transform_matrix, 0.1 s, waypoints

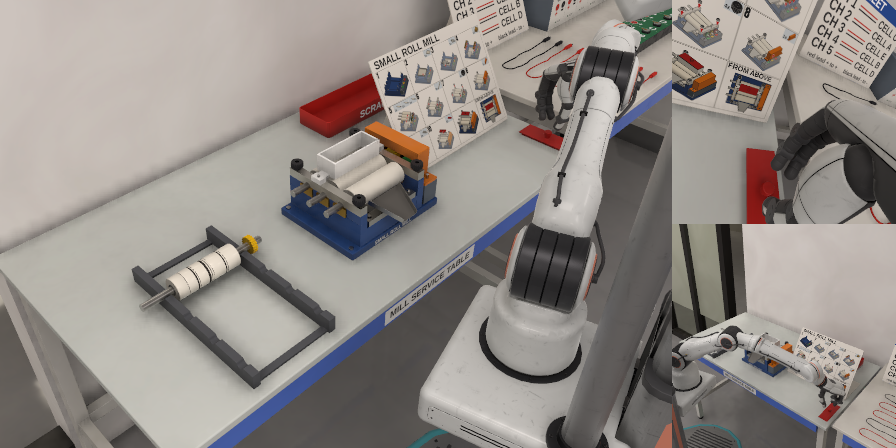R 243 -785 874, 0 1 -100, 72 -70 -1, 34, tips 21 39 177, 33 94 178, 9 94 178, -14 57 94, -30 55 85. Base. Camera -41 831 1762, 39 -67 -63, -87 -50 0
matrix: 0.696 0.718 0.001 0.243 0.718 -0.696 0.013 -0.785 0.010 -0.009 -1.000 0.874; gripper: 0.034; thumb: 0.021 0.039 0.177; index: 0.033 0.094 0.178; middle: 0.009 0.094 0.178; ring: -0.014 0.057 0.094; little: -0.030 0.055 0.085
base: 0.000 0.000 0.000

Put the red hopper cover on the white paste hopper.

matrix: 0.698 0.716 -0.001 0.243 0.716 -0.698 0.000 -0.789 0.000 -0.001 -1.000 0.873; thumb: 0.021 0.038 0.177; middle: 0.009 0.093 0.178; ring: -0.014 0.057 0.095; little: -0.030 0.056 0.084
